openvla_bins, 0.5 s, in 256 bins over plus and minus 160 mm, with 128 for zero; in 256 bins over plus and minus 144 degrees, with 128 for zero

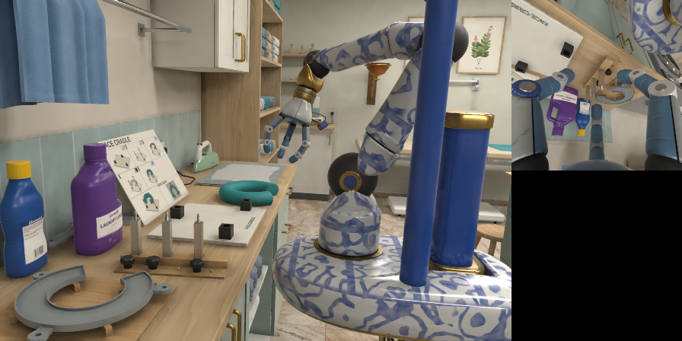R 67 -47 1115, -38 92 3, -7 1 -100, 64, tips 0 -42 147, 34 20 147, -34 20 147. Base. Camera 452, 2 -98 -20

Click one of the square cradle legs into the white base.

54 171 96 132 129 119 69 128 136 127 122 124 126 134 124 126 128 128 128
